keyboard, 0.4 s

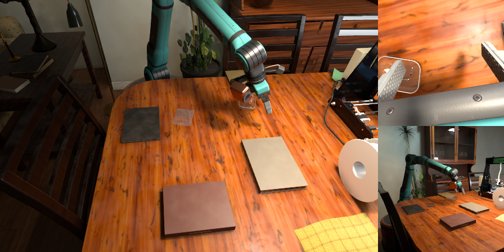R 303 579 744, 42 91 5, 12 1 -99, 110. Camera 680, 0 69 72, 100 0 0

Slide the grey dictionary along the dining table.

> f1 s95
